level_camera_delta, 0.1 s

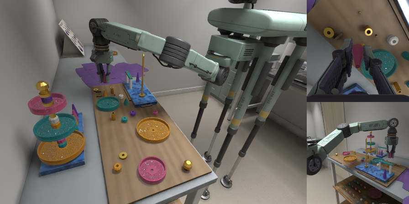R -228 345 748, -1 100 0, 96 0 -28, 19. Base. Camera 450, 4 53 85, 100 -7 0

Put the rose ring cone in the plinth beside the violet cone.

R513492505500520499490 B500500500
